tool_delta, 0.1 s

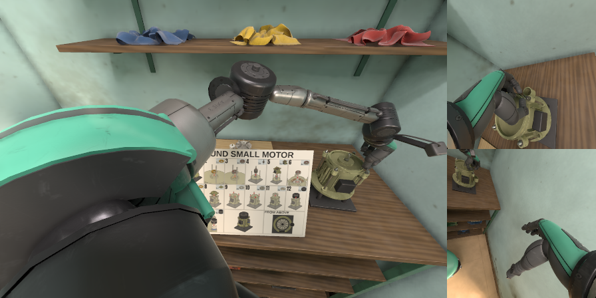R 420 105 -261, 0 100 0, 76 0 66, 96, tips 15 -12 123, 21 106 124, 4 106 125, -13 107 122, -28 104 102. L 477 381 371, 1 100 0, -89 1 -46, 5, tips 18 -33 106, 18 -61 108, 7 -43 74, -10 -40 66, -21 -39 60. Base. Head 57 39. Camera 586, 0 63 77, 100 1 0

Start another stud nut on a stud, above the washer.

R500500500 L480509487501499491501t500500500i500501500m500500500r500500500l499500499 E500500
